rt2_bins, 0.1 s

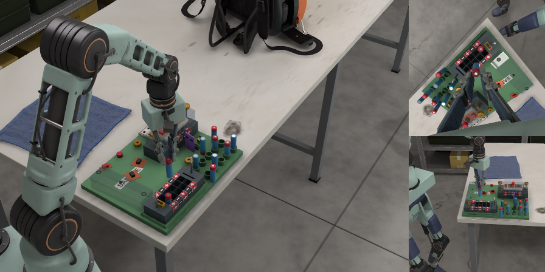R 403 188 1038, 1 -1 -100, -100 9 -1, 16. Base. Camera -101 -791 2066, 40 64 -66, 84 -54 0

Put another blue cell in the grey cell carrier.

0 120 124 125 127 128 138 234 128 128 128
